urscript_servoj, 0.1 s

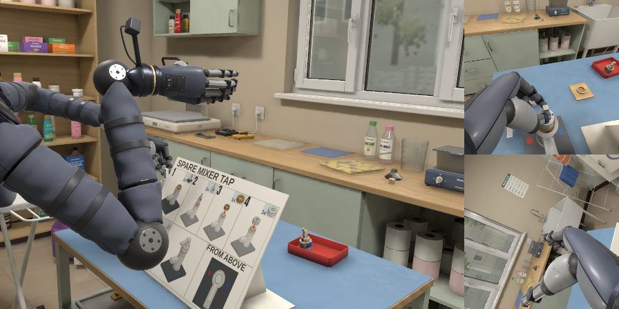R joints 46 16 -21 142 -3 -96 127, 522 -142 503, 79 60 10, 61 -78 -17, 96, tips 15 -12 123, 21 106 124, 4 106 125, -13 107 122, -28 104 102. L joints 82 68 -95 119 44 -42 100, 557 210 195, 19 -54 -82, -96 -29 -2, 0, tips 15 -35 124, 16 -55 126, 6 -44 65, -10 -42 57, -21 -41 52. Torso joints 736. Base. Camera 81 -1023 527, 49 85 -21, 87 -49 3
servoj([0.7971, 0.2827, -0.3664, 2.4732, -0.0488, -1.6714, 2.2173]) # right
rq_move(0) # right
set_thumb([0.015, -0.012, 0.123]) # right
set_index([0.021, 0.106, 0.124]) # right
set_middle([0.004, 0.106, 0.125]) # right
set_ring([-0.013, 0.107, 0.122]) # right
set_little([-0.028, 0.104, 0.102]) # right
servoj([1.4365, 1.1826, -1.6530, 2.0705, 0.7707, -0.7385, 1.7397]) # left
rq_move(255) # left
set_thumb([0.015, -0.035, 0.124]) # left
set_index([0.016, -0.055, 0.126]) # left
set_middle([0.006, -0.044, 0.065]) # left
set_ring([-0.010, -0.042, 0.057]) # left
set_little([-0.021, -0.041, 0.052]) # left
set_torso([0.736])
set_base([0.000, 0.000, 0.0000])

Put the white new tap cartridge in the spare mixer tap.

servoj([1.4209, 1.1794, -1.6537, 2.0659, 0.7489, -0.7311, 1.7509]) # left
set_thumb([0.016, -0.042, 0.122]) # left
set_index([0.017, -0.047, 0.123]) # left
set_base([0.000, 0.000, 0.0001])
